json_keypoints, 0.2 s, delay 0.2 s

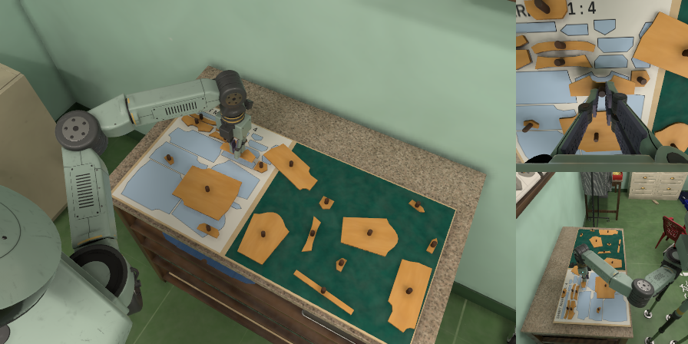R 745 77 72, 0 0 -100, 8 -100 0, 11. Base. Camera 209 -412 1042, 44 33 -84, 59 -81 -2
{"arm": {"points": [745.0, 76.7, 191.6, 743.5, 92.3, 71.6, 745.8, 61.7, 71.5]}, "base": [0.0, 0.0, 0.000]}

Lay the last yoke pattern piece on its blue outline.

{"arm": {"points": [745.1, 76.9, 167.5, 743.9, 87.2, 47.5, 745.5, 67.3, 47.5]}, "base": [-0.2, 0.0, 0.000]}
